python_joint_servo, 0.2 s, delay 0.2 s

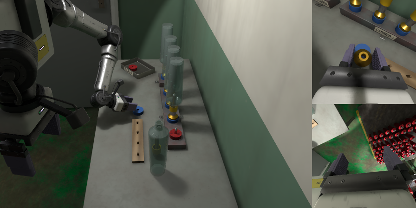R joints 5 106 9 114 111 -96 26, 363 -478 540, 0 0 -100, 0 -100 0, 94. L joints 39 48 -112 110 -24 -102 -44, 343 324 63, 76 51 -41, 56 -83 0, 47. Torso joints 417. Base. Camera 627 -823 915, -11 80 -59, 99 15 2
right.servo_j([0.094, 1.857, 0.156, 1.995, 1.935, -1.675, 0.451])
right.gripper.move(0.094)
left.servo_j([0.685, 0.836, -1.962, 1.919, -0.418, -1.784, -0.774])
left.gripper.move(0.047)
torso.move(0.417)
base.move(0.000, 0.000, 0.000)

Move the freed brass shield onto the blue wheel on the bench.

right.servo_j([0.093, 1.858, 0.157, 1.995, 1.935, -1.674, 0.451])
left.servo_j([0.698, 0.846, -1.952, 1.889, -0.408, -1.739, -0.773])
left.gripper.move(0.037)
